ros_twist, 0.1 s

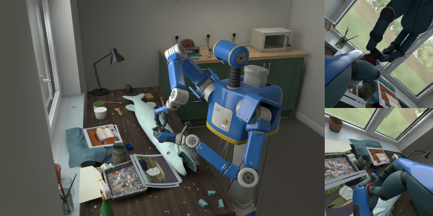R 507 -34 325, 0 -1 -100, 30 -95 1, 14, tips 21 33 124, 15 64 126, 3 61 125. L 509 -97 275, 10 -100 -1, -99 -10 -4, 0, tips 35 -75 95, 20 -37 77, 6 -34 71. Base. Camera 1214 1187 1072, -46 -79 -41, -86 50 0

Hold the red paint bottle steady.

right_twist: {linear: {x: -0.010, y: -0.003, z: -0.003}, angular: {x: -0.02, y: 0.03, z: 0.57}}
right_gripper: {position: 0.000}
right_thumb: {thumb_x: -0.018, thumb_y: -0.001, thumb_z: 0.009}
right_index: {index_x: 0.000, index_y: 0.000, index_z: 0.000}
right_middle: {middle_x: 0.005, middle_y: 0.011, middle_z: 0.006}
left_twist: {linear: {x: 0.000, y: 0.000, z: 0.000}, angular: {x: 0.00, y: 0.00, z: 0.00}}
left_gripper: {position: 0.000}
left_thumb: {thumb_x: 0.000, thumb_y: 0.000, thumb_z: 0.000}
left_index: {index_x: 0.000, index_y: 0.000, index_z: 0.000}
left_middle: {middle_x: 0.000, middle_y: 0.000, middle_z: 0.000}
cmd_vel: {linear: {x: 0.000, y: 0.000}, angular: {z: 0.00}}
